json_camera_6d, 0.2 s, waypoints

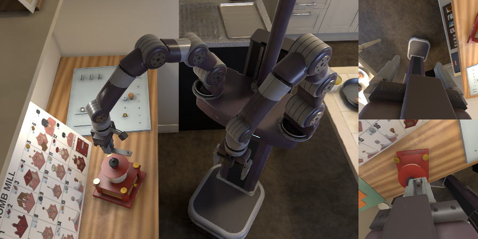R -278 112 1242, -1 62 78, 24 -76 61, 21. L 175 167 1090, 0 62 78, -85 -42 33, 94. Base. Camera 1292, 0 -62 -78
{"right": {"position": [-0.278, 0.112, 1.242], "rotation": [-0.972, -0.190, 0.141, 0.236, -0.759, 0.607], "gripper": 0.021}, "left": {"position": [0.175, 0.167, 1.090], "rotation": [-0.534, 0.660, -0.528, -0.845, -0.419, 0.331], "gripper": 0.094}, "base": [0.000, 0.000, 0.000]}

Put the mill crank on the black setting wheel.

{"right": {"position": [-0.279, 0.122, 1.235], "rotation": [-0.961, -0.224, 0.165, 0.278, -0.745, 0.606], "gripper": 0.000}, "left": {"position": [0.175, 0.166, 1.090], "rotation": [-0.534, 0.661, -0.527, -0.845, -0.420, 0.330], "gripper": 0.094}, "base": [0.000, 0.000, 0.000]}
